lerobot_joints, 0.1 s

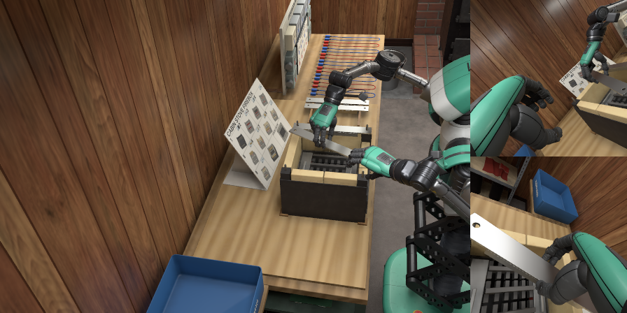R joints 118 19 -82 83 105 -66 4, 498 99 287, 1 5 -100, 45 89 5, 32, tips 16 23 124, 24 71 125, 7 70 125, -10 42 56, -22 42 51. L joints 102 111 -50 115 137 -63 -21, 361 361 407, 47 -33 -82, -68 46 -57, 42, tips 15 -18 125, 22 -75 126, 4 -75 125, -13 -76 122, -28 -77 109. Torso joints 238. Base. Camera 347 1456 1360, 27 -73 -63, -96 -26 -11
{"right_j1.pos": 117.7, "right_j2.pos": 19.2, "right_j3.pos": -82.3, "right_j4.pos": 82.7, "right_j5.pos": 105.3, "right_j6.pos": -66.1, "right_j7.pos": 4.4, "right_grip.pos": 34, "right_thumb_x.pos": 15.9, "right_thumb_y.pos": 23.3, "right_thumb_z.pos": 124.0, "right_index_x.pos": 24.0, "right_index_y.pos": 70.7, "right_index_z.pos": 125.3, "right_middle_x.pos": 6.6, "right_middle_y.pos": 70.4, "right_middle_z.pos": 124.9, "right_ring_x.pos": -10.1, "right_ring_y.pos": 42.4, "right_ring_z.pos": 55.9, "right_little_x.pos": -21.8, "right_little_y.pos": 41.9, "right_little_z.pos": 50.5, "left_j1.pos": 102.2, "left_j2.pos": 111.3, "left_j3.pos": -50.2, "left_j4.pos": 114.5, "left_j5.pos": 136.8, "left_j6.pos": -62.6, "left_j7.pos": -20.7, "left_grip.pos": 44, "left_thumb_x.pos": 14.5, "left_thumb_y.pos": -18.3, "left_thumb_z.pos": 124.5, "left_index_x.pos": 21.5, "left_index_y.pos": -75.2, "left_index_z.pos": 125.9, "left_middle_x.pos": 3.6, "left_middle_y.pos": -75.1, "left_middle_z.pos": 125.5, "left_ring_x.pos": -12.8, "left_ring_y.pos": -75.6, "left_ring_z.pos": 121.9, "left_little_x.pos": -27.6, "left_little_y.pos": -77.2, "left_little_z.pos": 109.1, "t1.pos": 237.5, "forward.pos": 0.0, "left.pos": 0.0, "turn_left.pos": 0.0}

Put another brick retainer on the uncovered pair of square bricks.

{"right_j1.pos": 114.9, "right_j2.pos": 9.5, "right_j3.pos": -78.9, "right_j4.pos": 70.9, "right_j5.pos": 109.8, "right_j6.pos": -68.9, "right_j7.pos": -11.0, "right_grip.pos": 18, "right_thumb_x.pos": 18.1, "right_thumb_y.pos": 50.1, "right_thumb_z.pos": 115.0, "right_index_x.pos": 22.4, "right_index_y.pos": 57.2, "right_index_z.pos": 121.2, "right_middle_x.pos": 5.4, "right_middle_y.pos": 56.3, "right_middle_z.pos": 120.0, "right_ring_x.pos": -10.6, "right_ring_y.pos": 41.9, "right_ring_z.pos": 56.6, "right_little_x.pos": -21.4, "right_little_y.pos": 41.9, "right_little_z.pos": 50.5, "left_j1.pos": 102.3, "left_j2.pos": 111.5, "left_j3.pos": -50.3, "left_j4.pos": 114.6, "left_j5.pos": 137.0, "left_j6.pos": -62.5, "left_j7.pos": -20.8, "left_grip.pos": 44, "left_thumb_x.pos": 14.6, "left_thumb_y.pos": -18.4, "left_thumb_z.pos": 124.5, "left_index_x.pos": 21.4, "left_index_y.pos": -74.7, "left_index_z.pos": 125.9, "left_middle_x.pos": 3.6, "left_middle_y.pos": -74.7, "left_middle_z.pos": 125.4, "left_ring_x.pos": -12.8, "left_ring_y.pos": -75.1, "left_ring_z.pos": 121.9, "left_little_x.pos": -27.7, "left_little_y.pos": -76.8, "left_little_z.pos": 109.1, "t1.pos": 238.0, "forward.pos": 0.0, "left.pos": 0.0, "turn_left.pos": 0.0}
